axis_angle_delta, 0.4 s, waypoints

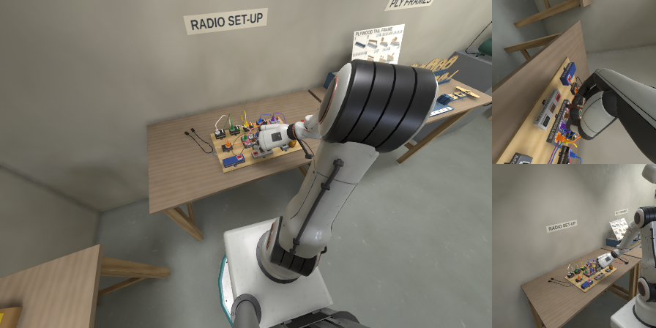R 548 -86 93, 66 3 -75, -6 100 -1, 0, tips 24 51 154, 26 79 156, 9 64 89, -15 61 80, -31 59 73. Base. Camera 12 138 715, 57 -14 -81, -25 -97 0

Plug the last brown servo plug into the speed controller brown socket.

position: 1.1 -0.3 -2.8; rotation: 0.15 -0.97 -0.20 8.7; thumb: 0.4 2.2 -1.2; index: 0.4 -2.2 -1.3; middle: 0.0 0.0 0.0; ring: 0.0 0.0 0.0; little: 0.1 0.0 0.0
base: 0.0 0.0 0.0
